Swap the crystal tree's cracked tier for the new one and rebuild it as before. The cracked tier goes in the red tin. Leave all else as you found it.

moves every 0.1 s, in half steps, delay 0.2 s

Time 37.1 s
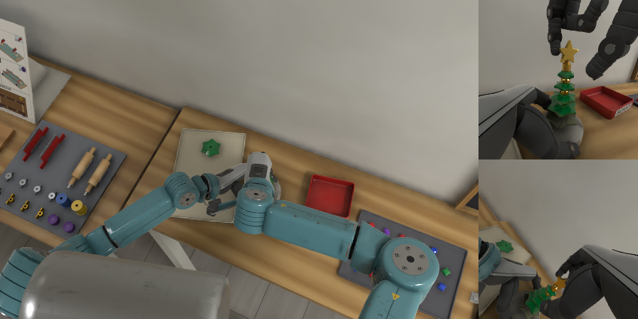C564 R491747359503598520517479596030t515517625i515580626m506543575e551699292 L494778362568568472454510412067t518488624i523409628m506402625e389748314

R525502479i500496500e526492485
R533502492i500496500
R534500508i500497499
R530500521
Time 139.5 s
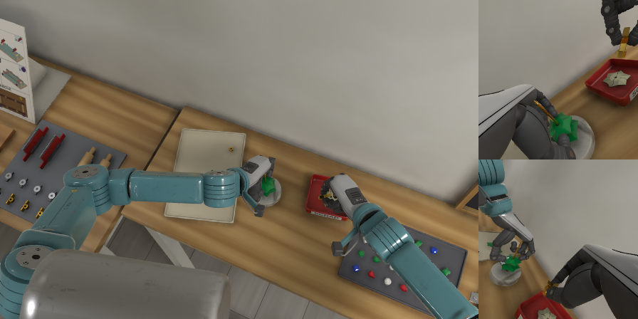C564 R530752348469591528485466593000t515538624i516555625m506545562e580702249 L495771364519598498456507411021t517478607i517429608m507456566e401726346

Lt499505500i499495500m500500501
Lt499503500m500500504
L500498500i500498499m500500506
L500490500m500500506
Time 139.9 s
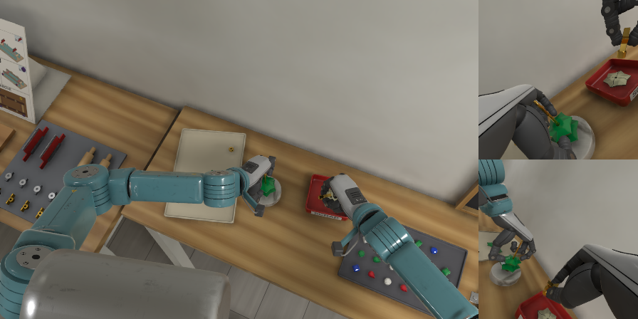C564 R529752348469591528485466593000t515538624i516555625m506545562e580702249 L495770364519598499456507411027t516482607i516424608m507456567e401726346

L494482503
L481480510
L466484516t501496499i500503500m500500501
L447490520t502490499i501509500
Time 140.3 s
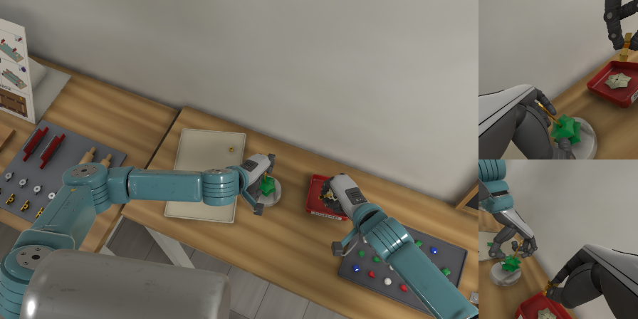C564 R530752348469591528485466593000t515538624i516555625m506545562e580702249 L494768365519598499456507411028t516483607i516424607m507456573e401726346

L428500517t501494500i500502500
L417514503496502501500t500498499i500502499m500500499
L412526488494504499500t499503500i500502500m499500500e410480486
L410532478494504499500t500497500i500505500
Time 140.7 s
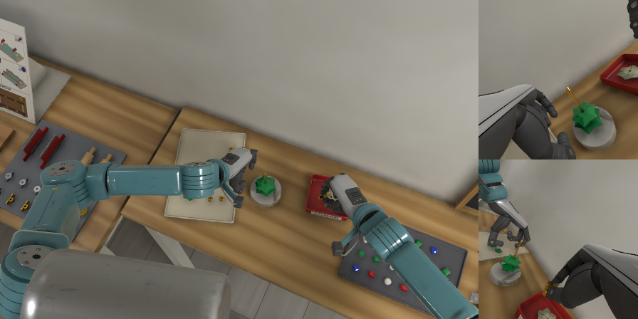C564 R529752348469591528485466593000t515538624i516555625m506545562e580702249 L482767368519598498455507411018t517476606i517428607m507456574e390723347

L412534476494502499500t500498501m500500501
L425530477494502501500t501497500i501504500
L439524481496502501500t501497500
L459516487
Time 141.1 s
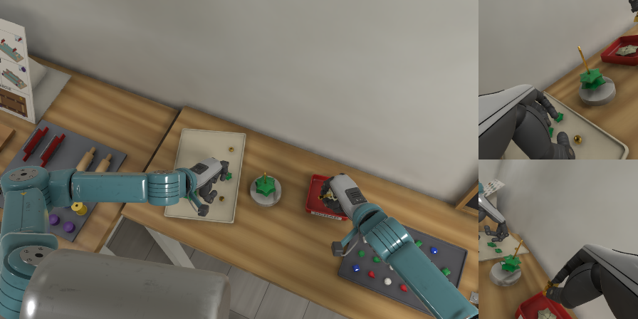C564 R529752348469591528485466593000t515538624i516555625m506545562e580702249 L464773364519598494454503412016t517475606i517432607m506456574e372719343

L474510493498502500500t501497500
Lt500500499i500502500m500500499
L498502498t500499500i500501500m499500500
L500502500i500501500m500500499
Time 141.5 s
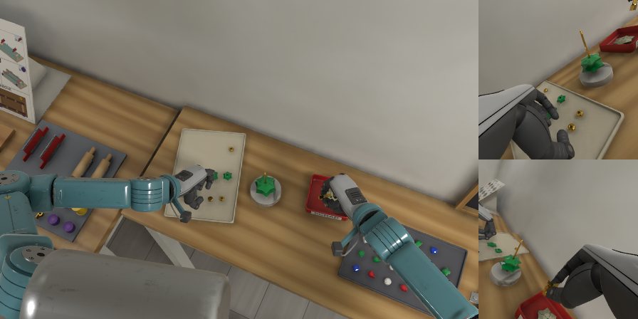C564 R529752348469591528485466593000t515538624i516555625m506545562e580702249 L456776361519598492452502412011t518472606i518434607m506456574e363716339

Lt500497499i500503499m500500498
Lt500499500i499500500m500500501
Lm500500501
L502500500t500501501i500498501
L508506499
L512512498
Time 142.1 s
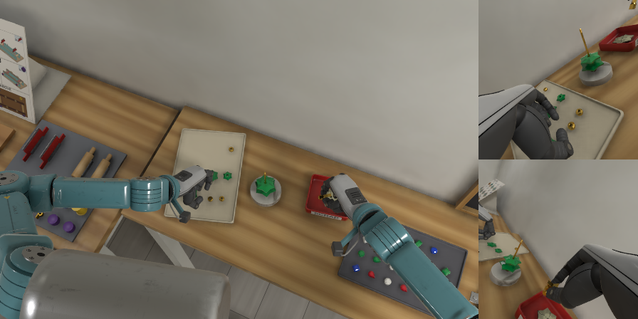C564 R529752348469591528485466593000t515538624i516555625m506545562e580702249 L456776361519598492452502412009t517470606i518436607m506457574e363716339

L514520497
L514524497
L510522498
L504518499t500497500i500503500
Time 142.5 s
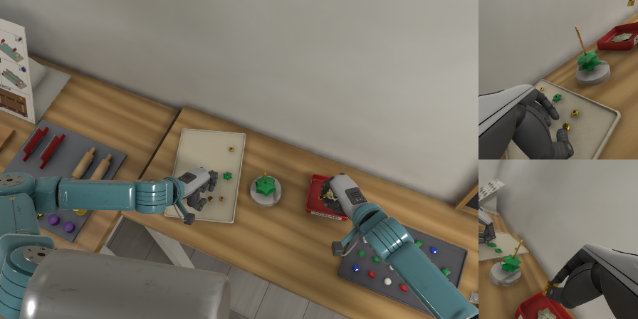C564 R529752348469591528485466593000t515538624i516555625m506545562e580702249 L459779361519598491452502412010t517471606i518435608m506456574e365718339

L500512500t500495500i500505500
Li500505500
Li500505500
Li501505500
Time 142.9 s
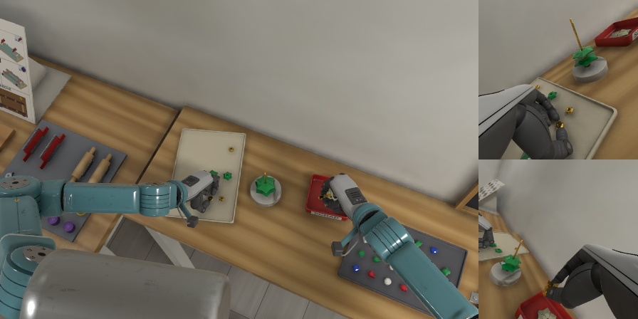C564 R529752348469591528485466593000t515538624i516555625m506545562e580702249 L459783360519598492452502412006t518468606i518438608m506456574e367720338

Lt500499500i500503500
Lt500502499i500501499
Lt500499498i500503497m500500498
Lt501496498i501505497m500500497
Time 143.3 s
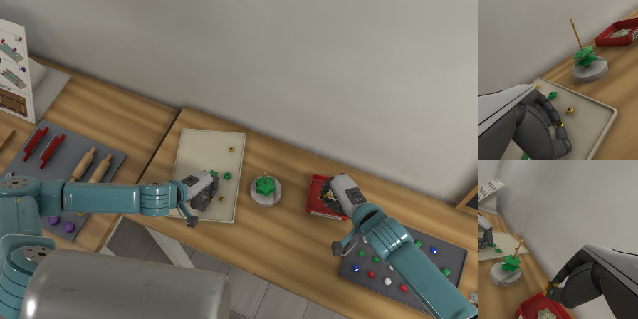C564 R529752348469591528485466593000t515538624i516555625m506545562e580702249 L459783361519598492452502412002t518466607i518441609m506456574e366720338

Lt501496498i501504498m500500497
L500496500t501495498i501505498m500500497
L500488500t500495498m500500497
L502474502t500496499i501504499m500500497
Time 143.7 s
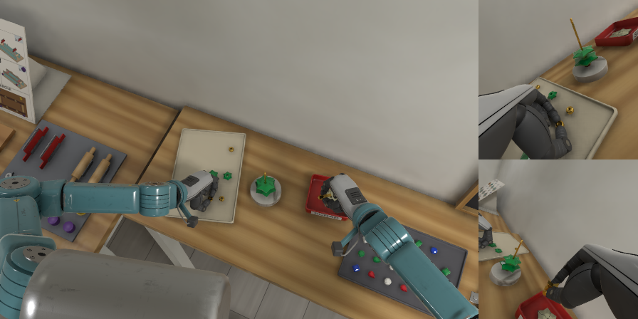C564 R529752348469591528485466593000t515538624i516555625m506545562e580702249 L459783360519598492452502412002t518466605i519442607m506456571e366720338

L504458501t500498499i500502499m500500497
L517442505t500499499m500500497e508480521
L532430510i500502499e524482530
L552428515e545490534
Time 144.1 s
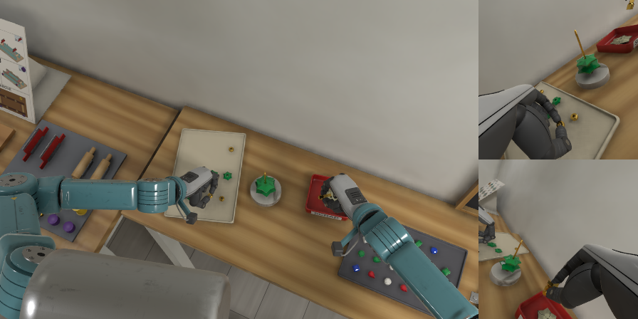C564 R529752348469591528485466593000t515538624i516555625m506545562e580702249 L460776361519598492452502412001t518466606i519443608m506456568e366719339

L566432518
L573434523
L575436523
L575442519
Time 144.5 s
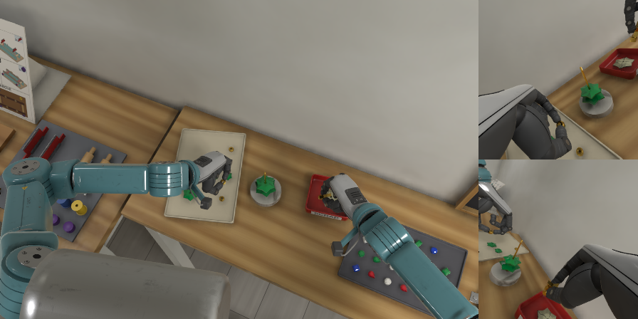C564 R529752348469591528485466593000t515538624i516555625m506545562e580702249 L471762364519598492452502412002t518466606i519442608m506456566e374716346

L573454511
L567472500
L559488489
L544500486e545502504
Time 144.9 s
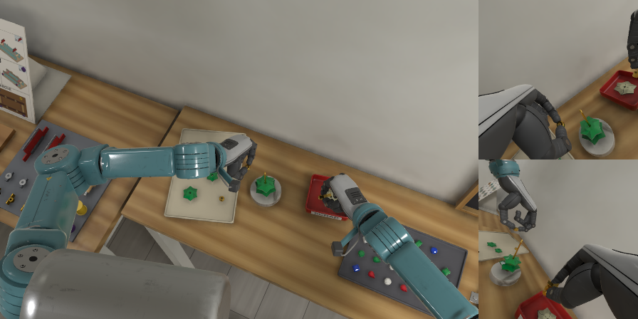C564 R530752348469591528485466593000t515538624i516555625m506545562e580702249 L487751367519598491452501412002t518466606i519442608m506456566e391716352

L528504489
L515504493
hold
hold
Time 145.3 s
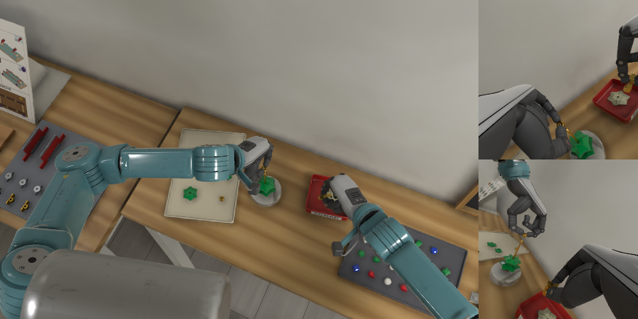C564 R529752348469591528485466593000t515538624i516555625m506545562e580702249 L495750365519598492452502412002t518466606i519442608m506456566e401716353

hold
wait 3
L498500500
hold
hold
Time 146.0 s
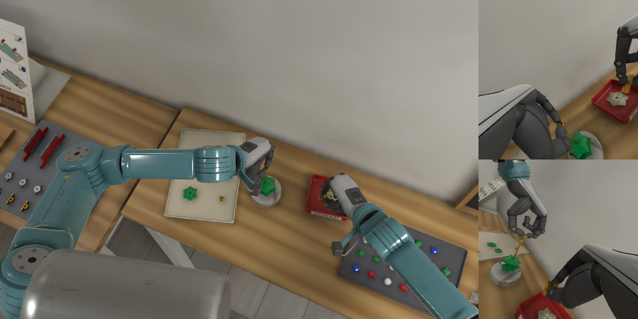C564 R529752348469591528485466593000t515538624i516555625m506545562e580702249 L495751365519598492452502412002t518466606i519442608m506456566e402716353

hold
L500506500
L500510500
L498514500
L500516500
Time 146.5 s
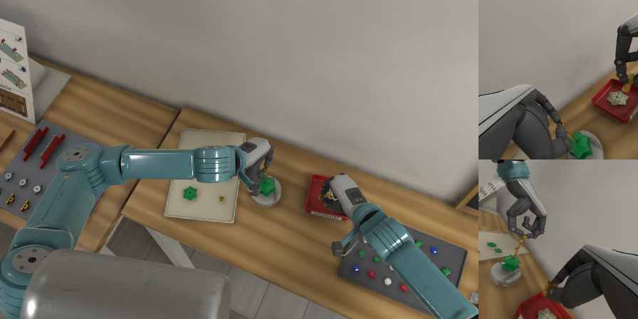C564 R530752348469591528485466593000t515538624i516555625m506545562e580702249 L495751365519598492452502412002t518466606i519442608m506456566e401716352

L500520500
L500524500
L500534500
L500546500
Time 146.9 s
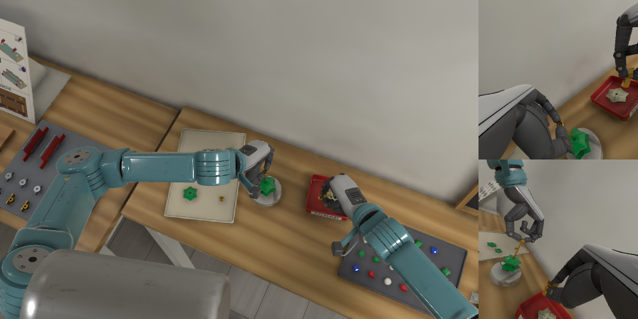C564 R529752348469591528485466593000t515538624i516555625m506545562e580702249 L495755365519598492452502412002t518466606i519442608m506456566e401718352

L500552500
L500548500
L500536500
L500524500t500499500m500500501
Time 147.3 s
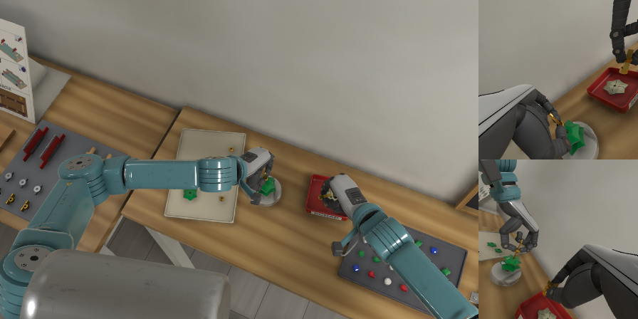C564 R529752348469591528485466593000t515538624i516555625m506545562e580702249 L495764365519598491452502412002t518466606i519442608m506456566e400722349

Li500501500m500500501
L500502500t500501500i500499500m500500499
Lt500502500m500500499
Lt500503501i500498500
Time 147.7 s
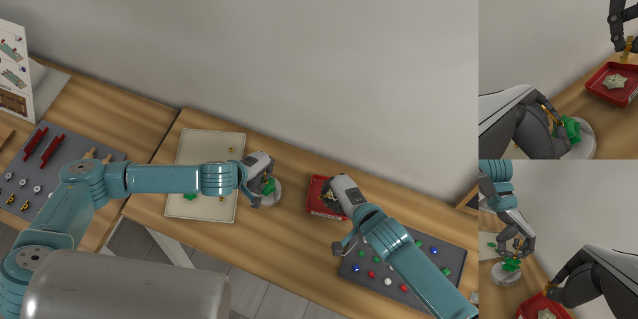C564 R529752348469591528485466593000t515538624i516555625m506545562e580702249 L495768365519598492452502412002t518466606i518442608m506456567e400724348

Lt500503500i500497500
Lt500503500i499495500m500500502
Lm500500505
L500494500m500500506
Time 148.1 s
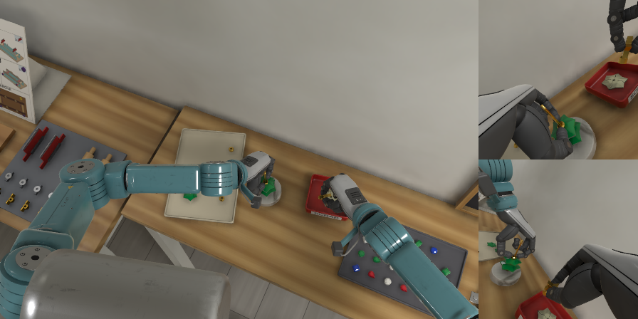C564 R529752348469591528485466593000t515538624i516555625m506545562e580702249 L495768365519598492452502412006t518469606i518440608m506456566e400724348

L498486500m500500506
L491482506e489486508
L478482512e477482510
L459486520t499505501i500494500m500500501e459482508
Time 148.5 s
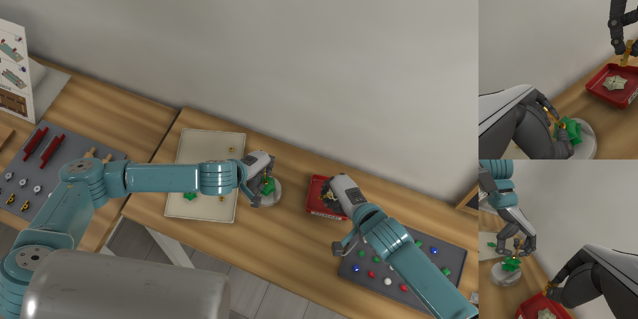C564 R529752348469591528485466593000t515538624i516555625m506545562e580702249 L495766365519598492452502412009t518471606i518436608m506457572e400723348

L438492526t498510501i499489500m500500501e438482503
L420504521
L408516507t499506500
L401526494
